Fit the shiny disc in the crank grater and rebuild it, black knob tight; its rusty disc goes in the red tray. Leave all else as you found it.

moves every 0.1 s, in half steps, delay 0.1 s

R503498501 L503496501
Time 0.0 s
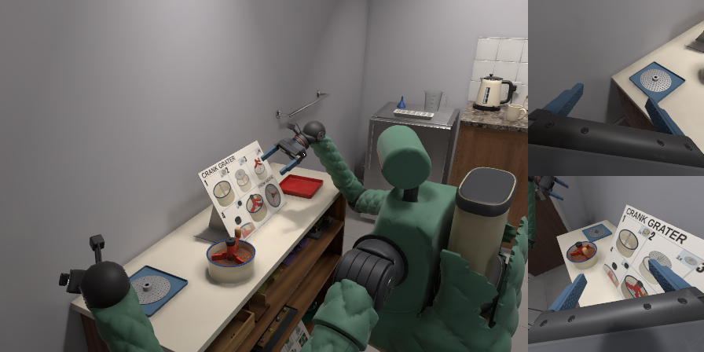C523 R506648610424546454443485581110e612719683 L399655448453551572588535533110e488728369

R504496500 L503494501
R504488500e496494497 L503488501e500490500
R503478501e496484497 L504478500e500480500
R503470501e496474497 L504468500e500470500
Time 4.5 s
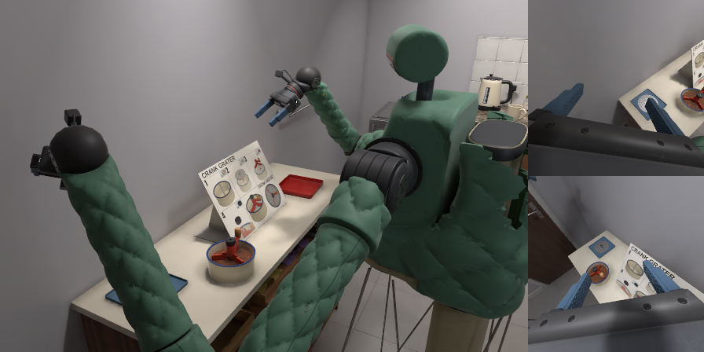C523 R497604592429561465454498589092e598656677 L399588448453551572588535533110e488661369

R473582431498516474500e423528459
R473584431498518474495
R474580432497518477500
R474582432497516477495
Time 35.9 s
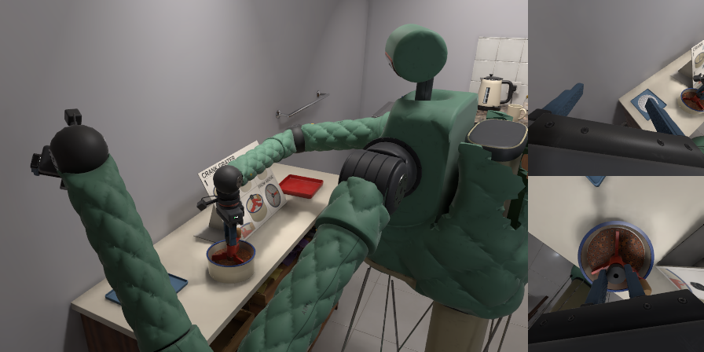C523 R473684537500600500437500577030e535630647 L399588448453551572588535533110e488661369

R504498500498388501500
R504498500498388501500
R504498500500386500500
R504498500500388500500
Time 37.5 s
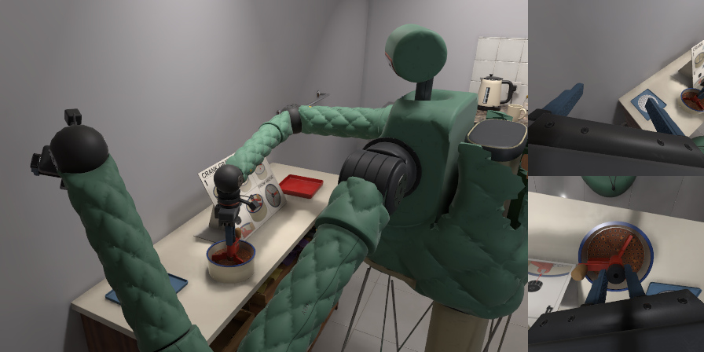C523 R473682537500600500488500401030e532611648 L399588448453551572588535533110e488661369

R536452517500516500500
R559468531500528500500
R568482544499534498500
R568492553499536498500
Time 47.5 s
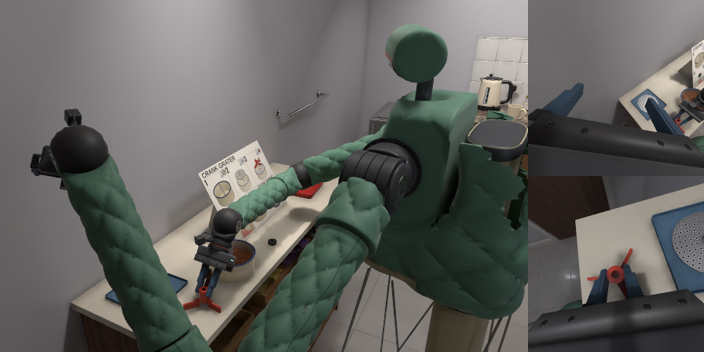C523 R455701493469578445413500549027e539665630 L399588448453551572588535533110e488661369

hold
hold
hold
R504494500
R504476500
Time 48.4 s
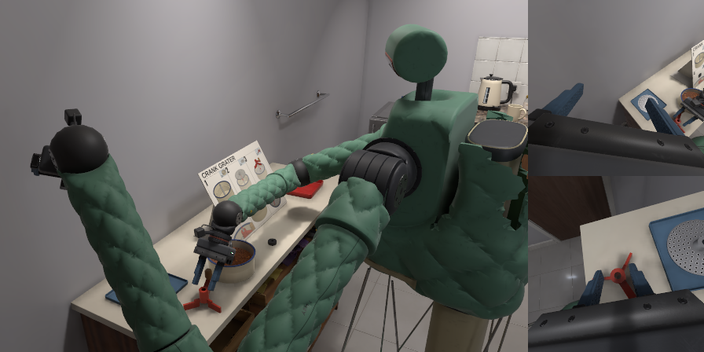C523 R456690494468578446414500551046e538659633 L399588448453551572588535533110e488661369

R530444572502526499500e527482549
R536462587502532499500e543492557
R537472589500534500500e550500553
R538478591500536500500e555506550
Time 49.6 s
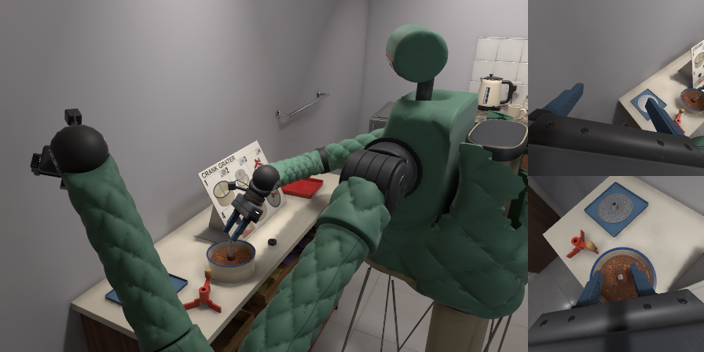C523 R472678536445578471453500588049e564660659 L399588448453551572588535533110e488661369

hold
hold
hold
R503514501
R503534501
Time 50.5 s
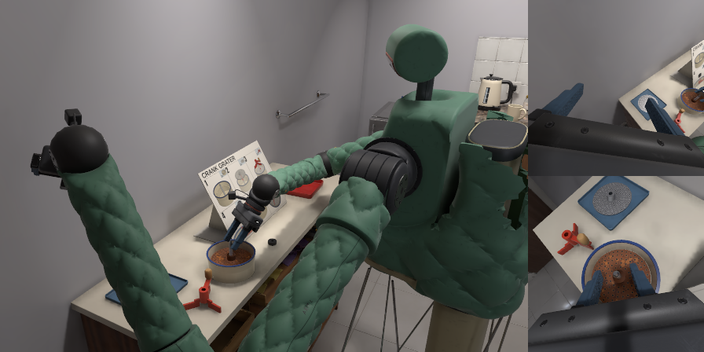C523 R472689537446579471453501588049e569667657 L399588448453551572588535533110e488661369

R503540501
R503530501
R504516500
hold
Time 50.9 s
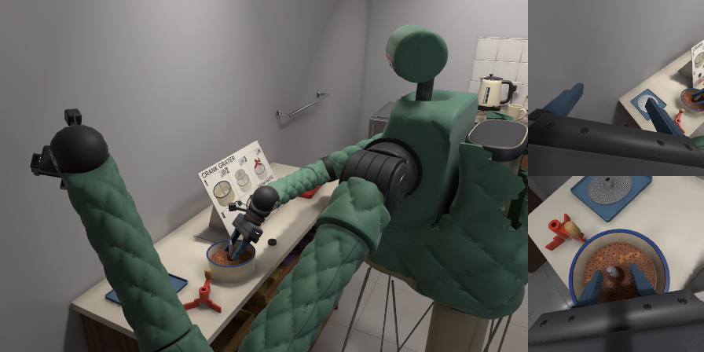C523 R472698537446579471453500588049e571669657 L399588448453551572588535533110e488661369

hold
R503498501500500500465
hold
hold
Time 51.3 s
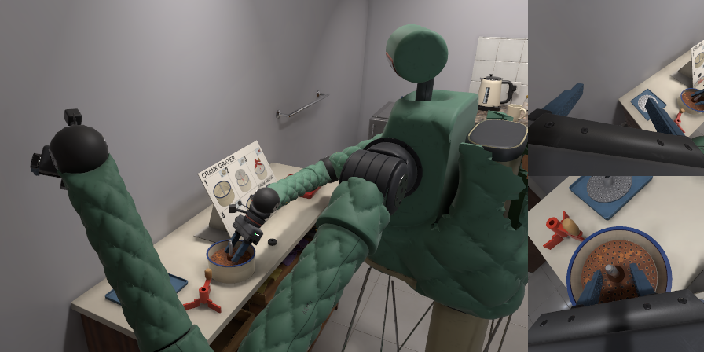C523 R472698537446579471453500588036e571669657 L399588448453551572588535533110e488661369

hold
hold
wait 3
R503468501
R503436501
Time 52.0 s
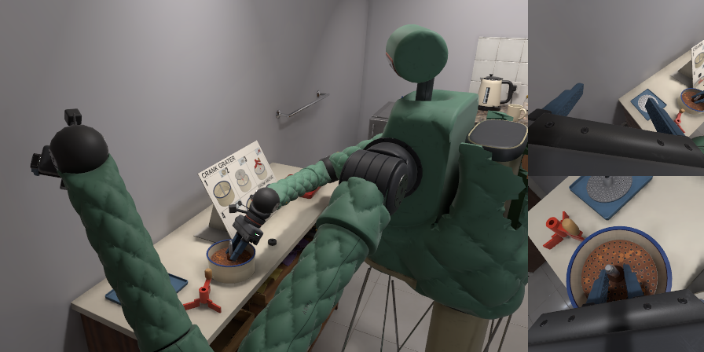C523 R472698537446579471453500588027e571669657 L399588448453551572588535533110e488661369

R502406499e461452507
R503392501
R508402512
R518424527500502500500
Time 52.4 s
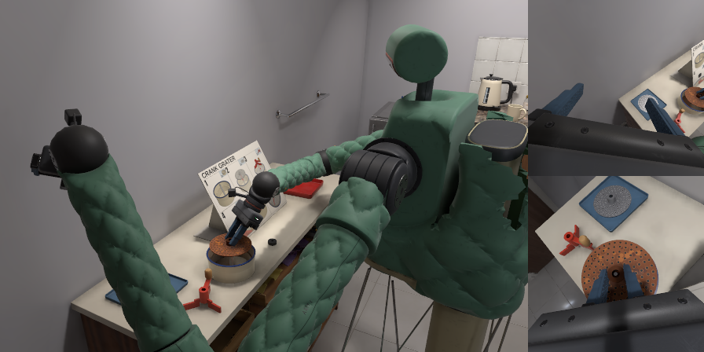C523 R472679537446579471453500588027e565659660 L399588448453551572588535533110e488661369

R534456557500506500500
R549486583500508500500e572482553
R559500596500508500500e596488559
R559502596500508500500e601486556
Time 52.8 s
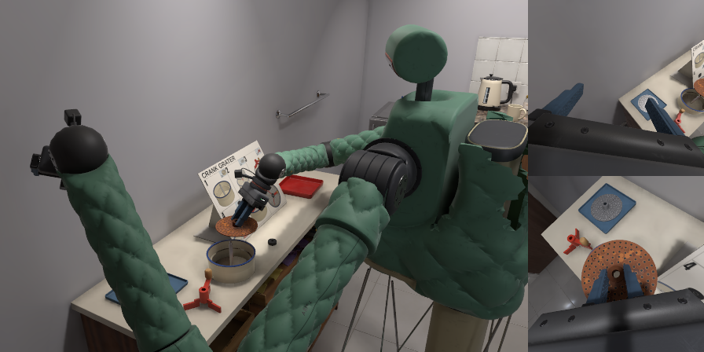C523 R480671550445579474457500590027e579654671 L399588449453551572588535533110e488661369

R558504594500510500500e604484552
R556502595500510500500e606480549
R559502596500508500500e613476545
R559502596500508500500e615472540
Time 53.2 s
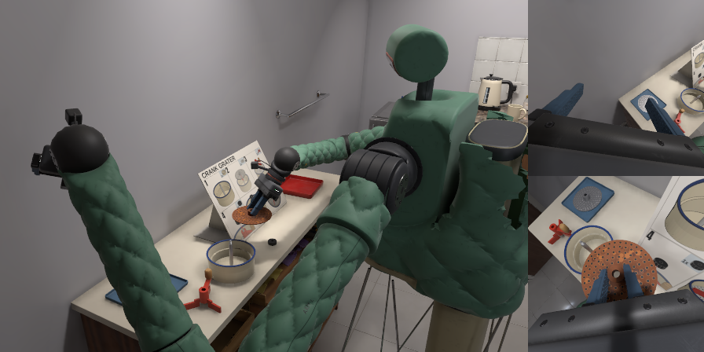C523 R491672571443579477463501593027e603650682 L399588448453551572588535533110e488661369

R559504596502508499500e615468535
R559504596500510500500e618466529
R557502597500510500500e617464523
R557502597500510500500e617460518
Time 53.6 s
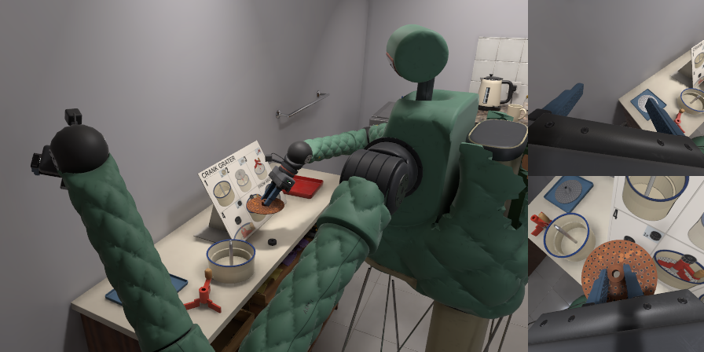C523 R503674591442579481469500595027e629643688 L399588448453551572588535533110e488661369

R559502596500508500500e616454512
R557502592501508502500e611450506
R558502594500508500500
R557502597500508500500
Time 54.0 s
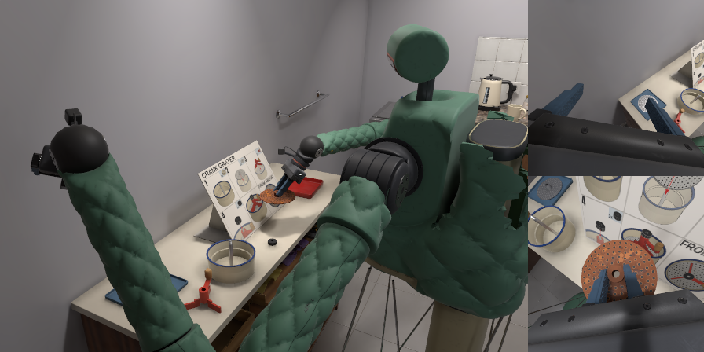C523 R515675611441579485475500597027e655632690 L399588448453551572588535533110e488661369

R557502597500510500500
R559504598500510500500
R559504596500508500500
R556502595500508500500
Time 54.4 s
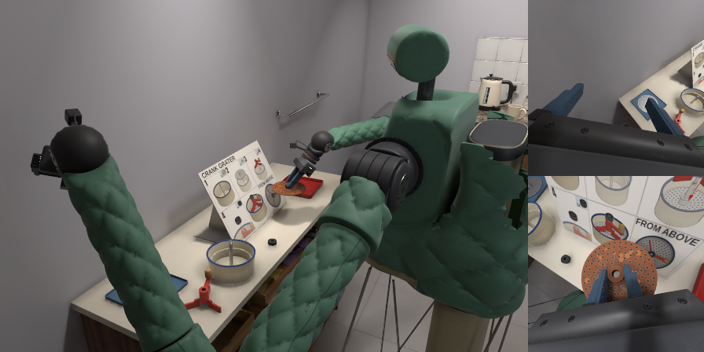C523 R526676632440579488482500598027e678621687 L399588448453551572588535533110e488661369

R557502597502510499500
R557506597502510499500
R550512600500512500500
R541516601501514502500
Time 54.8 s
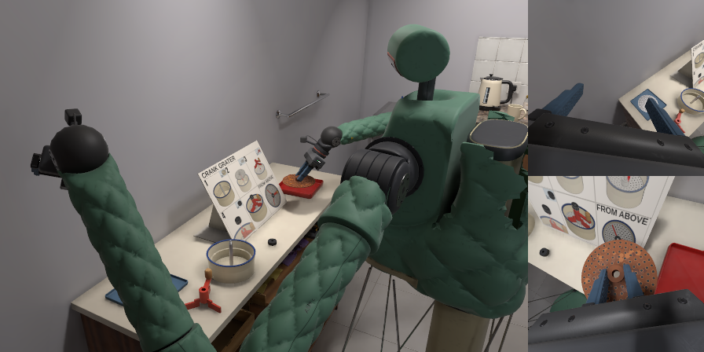C523 R537677652440579493488500599027e694610682 L399588448453551572588535533110e488661369

R528526602501516502500
R517534604500518500500
R507542605500520500500
R498548600500520500500
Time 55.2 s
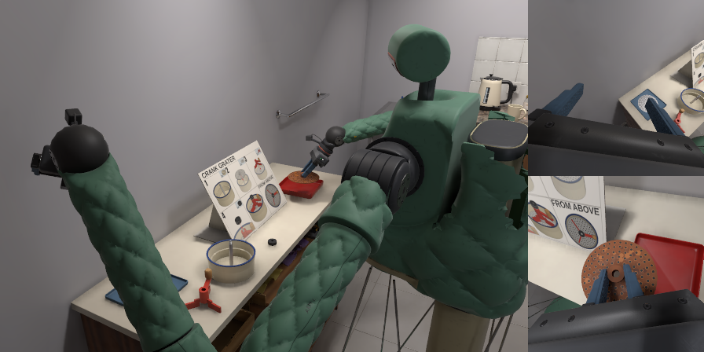C523 R542683674439579500500500600027e698608680 L399588448453551572588535533110e488661369

R491548592500520500500e471522513
R490544582502520499500e469522514
R492532563503516501500
R495524543501510502500
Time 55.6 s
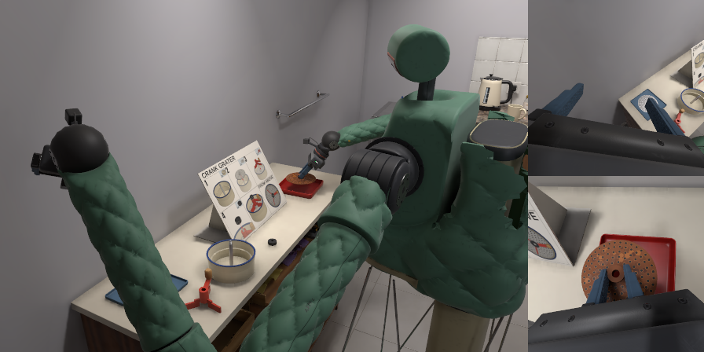C523 R540694693440579509514500599027e693612682 L399588449453551572588535533110e488661369

R499512523500506500500
R500502509
hold
hold
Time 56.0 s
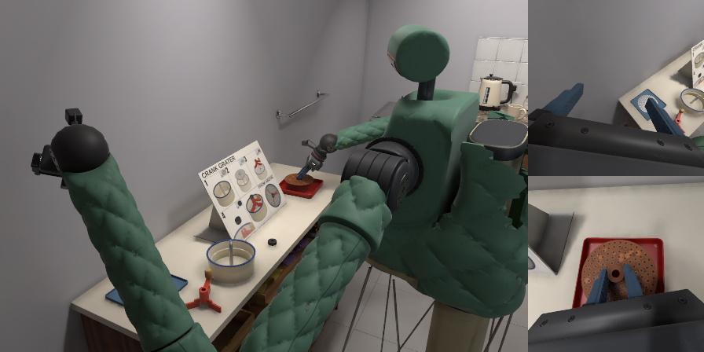C523 R539697698440579511518500598027e692613682 L399588449453551572588535533110e488661369

R502498499
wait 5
R501498497
hold
hold
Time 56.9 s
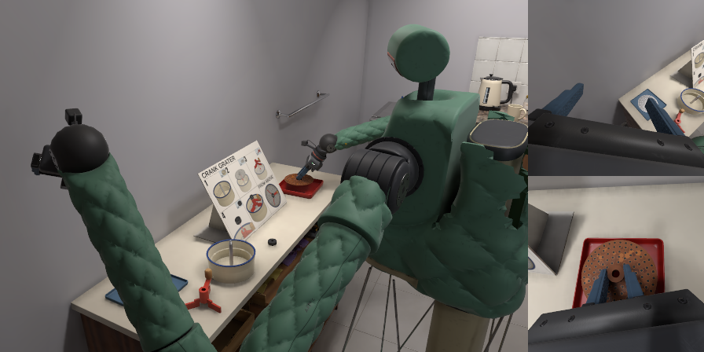C523 R539697697440579511518500598027e692613682 L399588449453551572588535533110e488661369

hold
R503510501
R503524501
R502534499
R501534497
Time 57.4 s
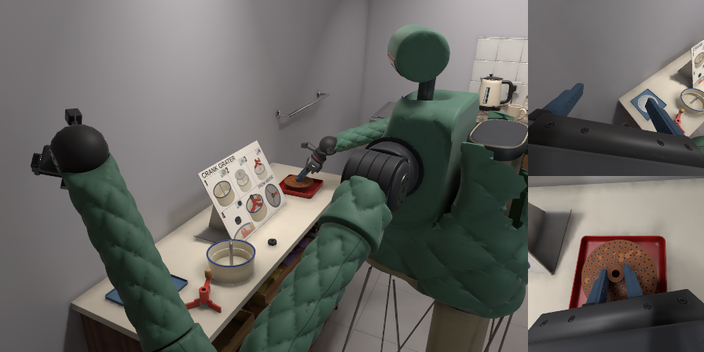C523 R539701698440579511518500598027e691615682 L399588449453551572588535533110e488661369

R502528499
R502520499
R502510499
R502504499
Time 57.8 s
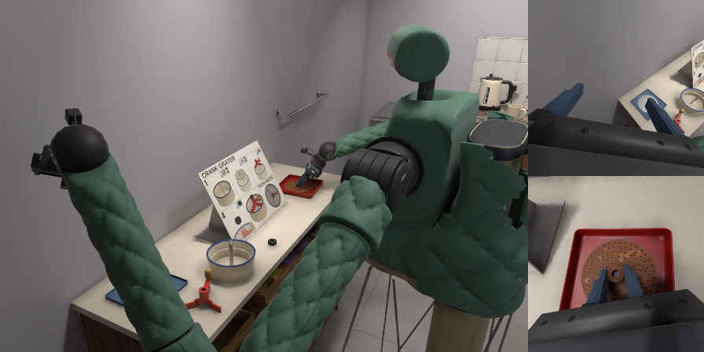C523 R539707697440579511518500598027e690617683 L399588449453551572588535533110e488661369

hold
hold
hold
R502498499501500502519
hold
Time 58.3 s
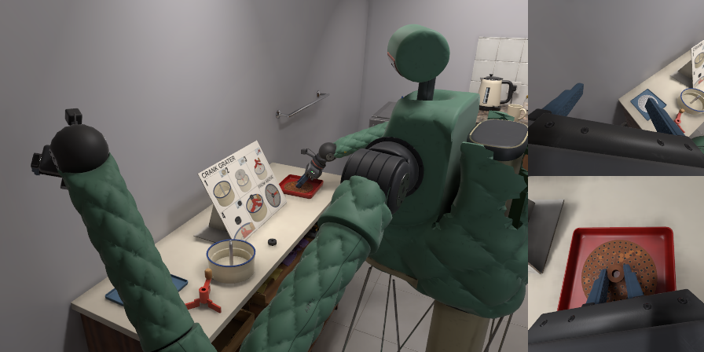C523 R539707697440579511518500598031e690617683 L399588449453551572588535533110e488661369

R504498498500500500500
hold
R502484499
R502460499
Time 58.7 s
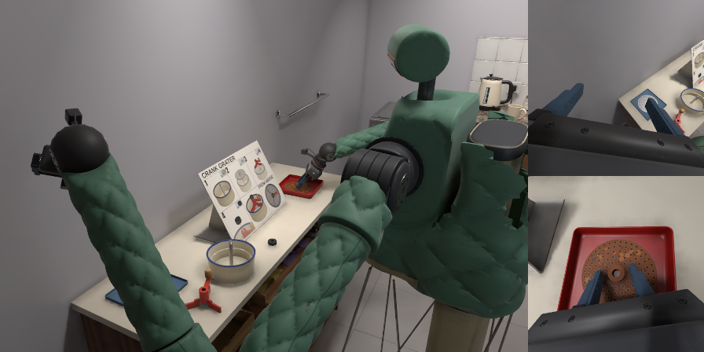C523 R539706697440579511518500598046e690617683 L399588449453551572588535533110e488661369

R502436486500498500500
R499424462500494500500
R495424433501488502500
R493440409500484500500
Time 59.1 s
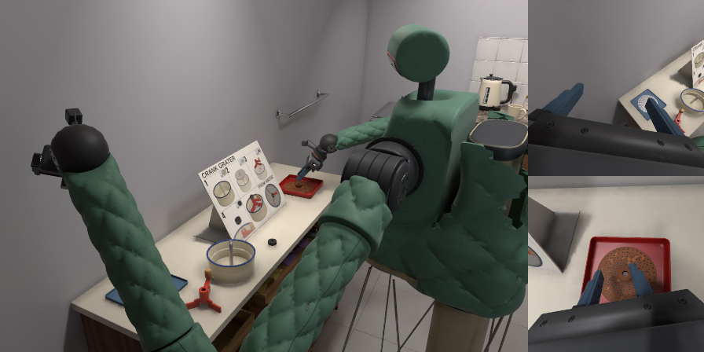C523 R539692690439579509514500599046e693612682 L400588449453551572588535533110e488661369

R490452393500482500500
R485458393500482500500
R481464393498482501500e474508511
R473468388498482501500
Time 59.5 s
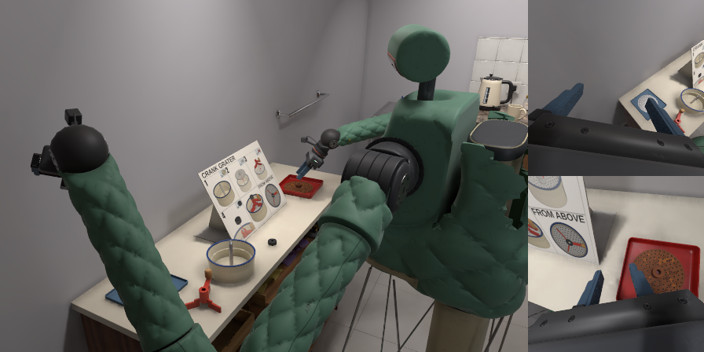C523 R536683667439579501501500600046e692612682 L399588448453551572588535533110e488661369

R465472394501486502500
R457480396500488500500
R449486398498488501500
R442490401498490501500e406554524
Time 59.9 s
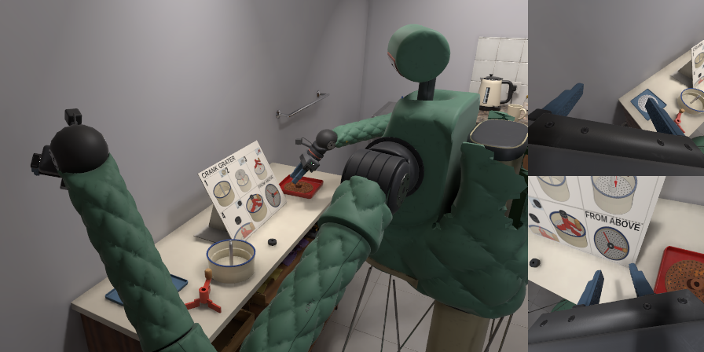C523 R526679645439579495491500600046e679620686 L399588448453551572588535533110e488661369

R441492404500490500500e397552522
R439492403500490500500
R440494401500492500500
R441494402500492500500
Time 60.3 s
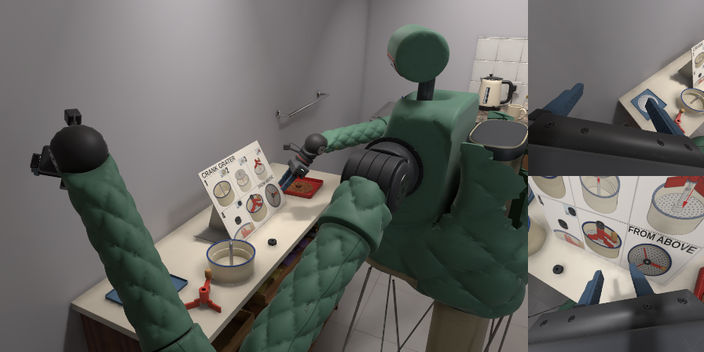C523 R513678624439579491485500599046e657631690 L399588448453551572588535533110e488661369

R441494404500492500500e378554500
R441494407501492502500e378548495
R439492403499492503500e373546489
R440494405498492501500e374546482
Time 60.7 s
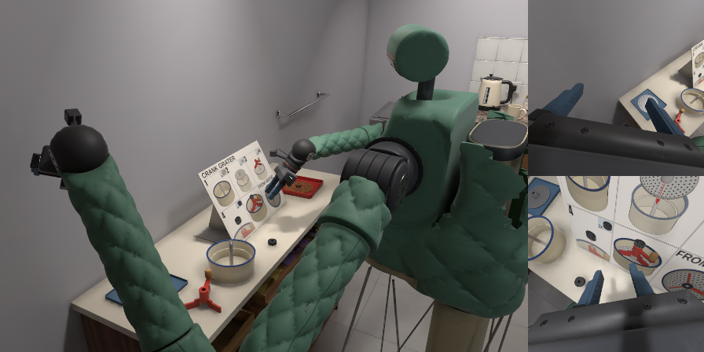C523 R500677604439579487479499598046e632642689 L399588448453551572588535533110e488661369

R441494404500490500500e373542476
R441492404500490500500e371536468
R442492406500492500500e375532463
R442492406500492500500e377528458
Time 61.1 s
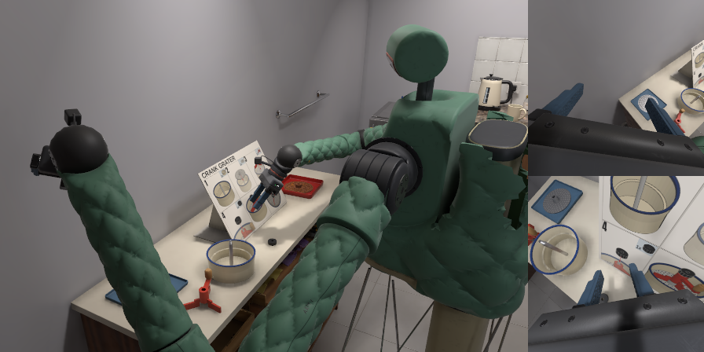C523 R487676583441579483472500596046e606650682 L399588448453551572588535533110e488661369

R441494402500492500500e377526453
R439492403501492502500e380524447
R439492408499492503500e388518445
R439496408498492501500
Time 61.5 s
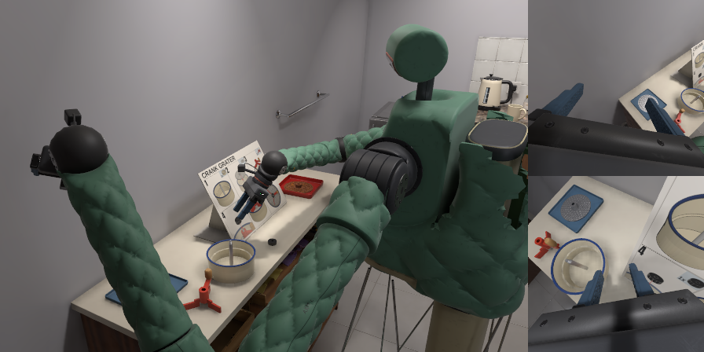C523 R473675563442579480467499594046e582654672 L399588448453551572588535533110e488661369

R437500409500492500500
R433506413500492500500
R424512418501494502500e405510430
R419518427501494502500e415508431
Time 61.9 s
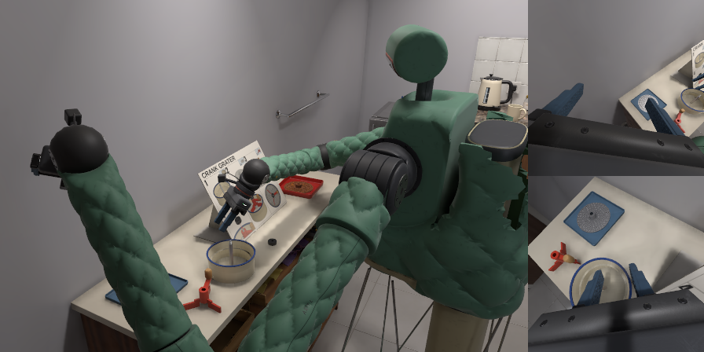C523 R458677544443579477462499592046e561657658 L399588448453551572588535533110e488661369

R419524434e424510431
R414530439498496501500e428512427
R413532441498496501500e433510427
R412534444
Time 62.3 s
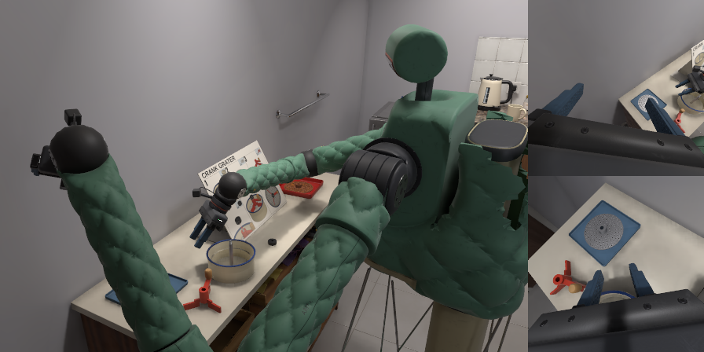C523 R440684530444579475459500591046e546659643 L399588448453551572588535533110e488661369

R413534446501498502500
R412534444501496502500
R416532447
R419532447498498501500
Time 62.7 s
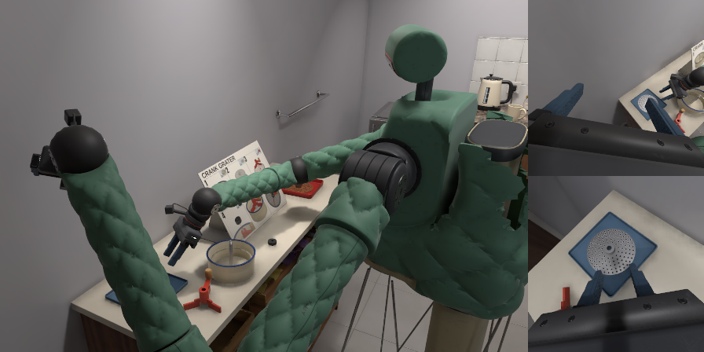C523 R421692517445579474456499590046e534660627 L399588448453551572588535533110e488661369

R433524458498498501500
R450518469499498503500
R469510484
R488502495
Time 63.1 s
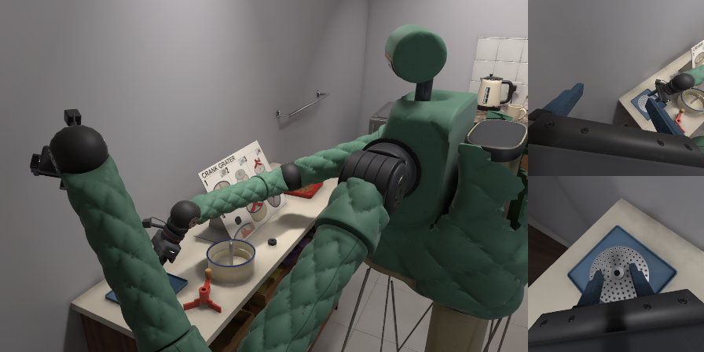C523 R409697510445579473455500589046e528660616 L399588448453551572588535533110e488661369

R498498501
R501498502500500500500
hold
hold
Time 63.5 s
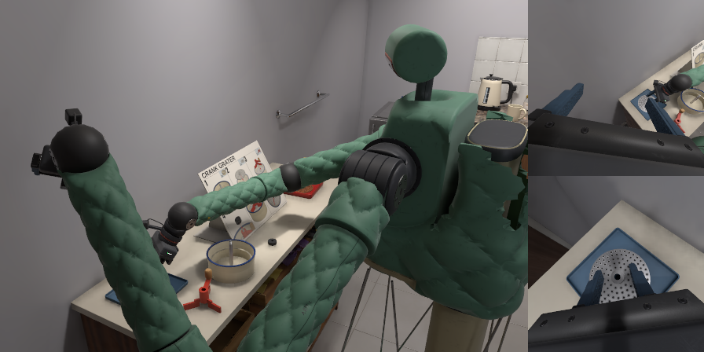C523 R409697510445579473455500589046e527660616 L399588448453551572588535533110e488661369

hold
hold
hold
R505494502
hold
